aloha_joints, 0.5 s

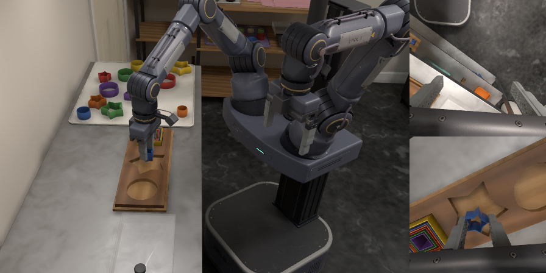R joints -25 53 -7 71 -15 65 80, 554 -31 64, 0 0 -100, 79 61 0, 34. L joints -16 0 -17 88 -20 92 -2, 372 328 291, 0 0 -100, 0 100 0, 110. Torso joints 438. Base. Camera 953 841 833, -46 -66 -60, -84 54 4
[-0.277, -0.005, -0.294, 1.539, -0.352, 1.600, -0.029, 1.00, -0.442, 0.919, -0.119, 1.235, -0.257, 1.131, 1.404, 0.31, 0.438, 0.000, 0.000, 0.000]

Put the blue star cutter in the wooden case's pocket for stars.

[-0.277, -0.006, -0.294, 1.539, -0.352, 1.600, -0.029, 1.00, -0.431, 0.949, -0.124, 1.256, -0.259, 1.077, 1.406, 0.25, 0.438, 0.000, 0.000, 0.001]
